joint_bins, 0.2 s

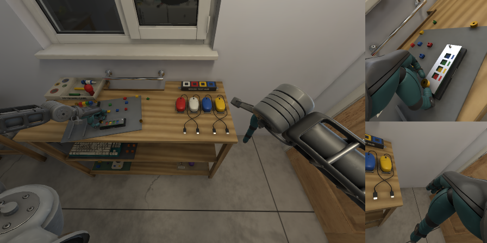R joints 97 16 -84 90 -119 88 -106, 578 39 236, 0 0 -100, 100 0 0, 96, tips 15 -12 123, 21 106 124, 4 106 125, -13 107 122. L joints 61 125 -97 109 96 -19 2, 265 677 28, 0 0 -100, -94 -34 0, 15, tips 17 -26 107, 17 -68 108, 6 -44 74, -10 -40 66. Torso joints 389. Camera 216 49 625, 46 40 -80, 66 -76 0

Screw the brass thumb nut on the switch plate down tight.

128 128 128 128 128 128 128 255 128 128 128 128 128 128 128 128 128 128 128 128 124 129 131 137 57 121 222 40 128 128 128 128 128 128 128 128 128 128 128 128 128
